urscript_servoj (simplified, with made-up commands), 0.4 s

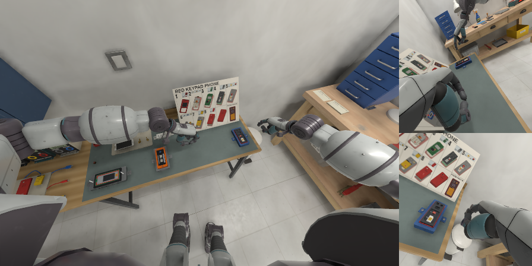R joints 17 66 -30 113 42 -49 32, 560 -387 96, -1 1 -100, 98 17 -1, 0, tips 44 96 117, 40 136 150, 7 50 80. L joints 67 53 -90 117 65 -40 3, 483 73 98, -9 -4 -100, -44 90 0, 0, tips 24 -45 133, 27 -70 136, 9 -54 88. Torso joints 560. Base. Head 2 56. Camera 110 2 758, 56 2 -83, 3 -100 0
right: servoj([0.2988, 1.1549, -0.5232, 1.9758, 0.7300, -0.8520, 0.5508])
right: rq_move(255)
right: set_thumb([0.044, 0.096, 0.117])
right: set_index([0.040, 0.136, 0.150])
right: set_middle([0.007, 0.050, 0.080])
left: servoj([1.1684, 0.9332, -1.5700, 2.0452, 1.1275, -0.6898, 0.0518])
left: rq_move(255)
left: set_thumb([0.024, -0.045, 0.133])
left: set_index([0.027, -0.070, 0.136])
left: set_middle([0.009, -0.054, 0.088])
set_torso([0.560])
set_base([0.000, 0.000, 0.0000])
set_head([0.0342, 0.9771])

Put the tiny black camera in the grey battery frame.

right: servoj([0.2976, 1.1558, -0.5225, 1.9786, 0.7272, -0.8530, 0.5534])
right: rq_move(254)
right: set_index([0.040, 0.135, 0.150])
left: servoj([1.1677, 0.9350, -1.5697, 2.0473, 1.1258, -0.6887, 0.0525])
left: rq_move(254)
left: set_thumb([0.024, -0.046, 0.132])
left: set_index([0.027, -0.068, 0.135])
left: set_middle([0.008, -0.054, 0.088])
set_base([0.008, -0.027, -0.0172])
set_head([0.0319, 0.9768])
